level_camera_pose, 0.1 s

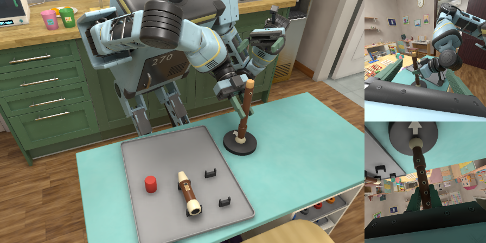R 201 529 673, 40 50 -77, 89 0 46, 22. L 249 397 856, -56 7 -83, -78 28 56, 110. Camera 669, 0 64 77, 100 0 0
R550632418540550423589500546022 L562599464444507417422528556110

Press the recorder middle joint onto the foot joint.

R550633418540550423589500546051
